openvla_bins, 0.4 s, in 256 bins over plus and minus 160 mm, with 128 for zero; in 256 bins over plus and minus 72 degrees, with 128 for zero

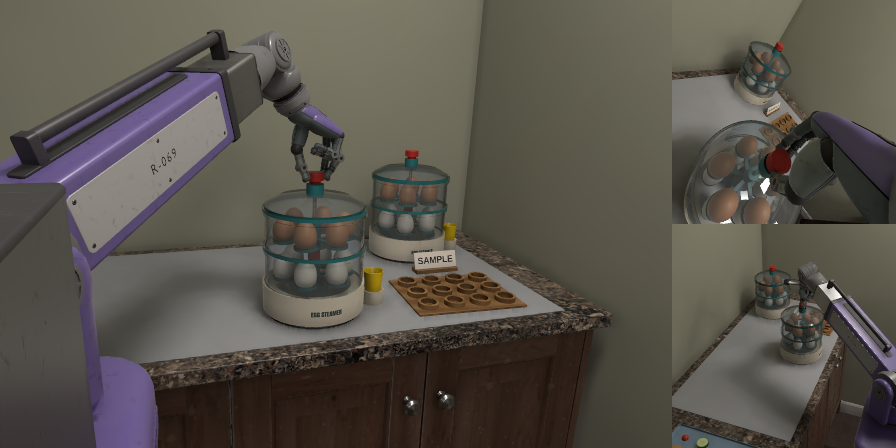R -37 -94 944, -4 96 27, 84 -11 54, 26, tips 13 26 121, 23 67 123, 6 66 121, -8 29 70, -16 30 61. Base. Camera 440, 3 -96 -27

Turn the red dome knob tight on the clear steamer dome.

128 129 126 126 205 149 31 127 125 130 128 130 129 128 130 129 128 128 125 128 129 126 128 128 128
